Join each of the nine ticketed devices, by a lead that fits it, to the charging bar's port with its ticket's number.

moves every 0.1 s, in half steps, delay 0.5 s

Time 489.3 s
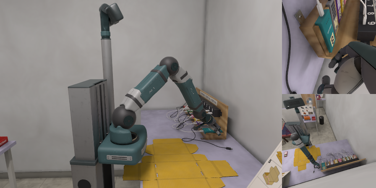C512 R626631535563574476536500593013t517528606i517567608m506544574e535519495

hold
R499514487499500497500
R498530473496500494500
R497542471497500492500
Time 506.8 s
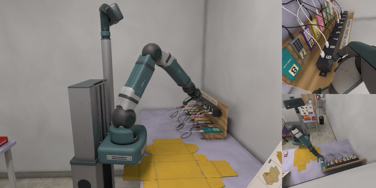C512 R608594557566574487520499598049t515503624i515590626m507544575e513501491

R500500489499502502500
hold
hold
hold
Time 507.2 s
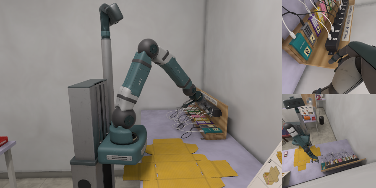C512 R605595536562576480531499595049t515503624i515590626m507544575e508497483

hold
hold
hold
hold
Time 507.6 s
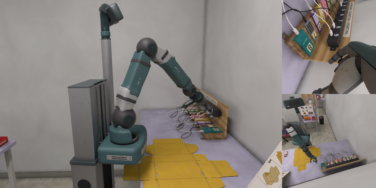C512 R605595532561577478534500594049t515503624i515590626m507544575e507496481

hold
hold
hold
hold
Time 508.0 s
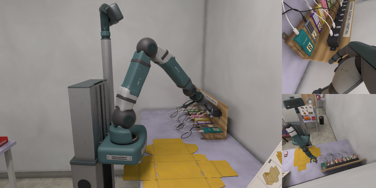C512 R605595532561577478534500594049t515503624i515590626m507544575e507496481

hold
hold
hold
hold
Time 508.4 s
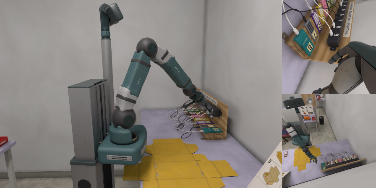C512 R605595532561577478534500594049t515503624i515590626m507544575e507496481

done
